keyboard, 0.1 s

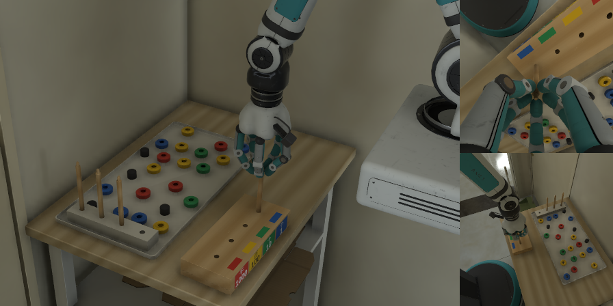R 87 762 1159, 0 100 0, -86 0 51, 16, tips 0 -15 146, 15 -4 147, 10 13 146, -10 13 146, -14 -4 146. Base. Camera 915, 2 53 85, 100 -3 0

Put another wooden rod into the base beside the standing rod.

> a8 r14 s1 z18 thumb 0 -1 0 index 1 0 0
